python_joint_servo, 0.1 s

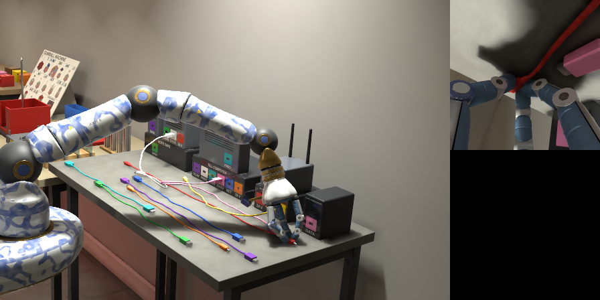R joints 8 61 -43 60 15 51 -39, 608 -398 16, 4 -48 -87, 100 9 -1, 3, tips 0 -20 145, 2 2 145, -7 1 147. Torso joints 412. Base. Camera -424 -1419 653, 59 75 -28, 80 -60 6
arm.servo_j([0.135, 1.071, -0.746, 1.040, 0.268, 0.893, -0.687])
arm.gripper.move(0.003)
arm.move_thumb(0.000, -0.020, 0.145)
arm.move_index(0.002, 0.002, 0.145)
arm.move_middle(-0.007, 0.001, 0.147)
torso.move(0.412)
base.move(0.000, 0.000, 0.000)

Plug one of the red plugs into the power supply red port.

arm.servo_j([0.131, 1.014, -0.734, 1.071, 0.252, 0.889, -0.747])
arm.gripper.move(0.049)
arm.move_thumb(0.000, 0.012, 0.124)
arm.move_index(-0.035, -0.020, 0.100)
arm.move_middle(0.035, -0.021, 0.099)
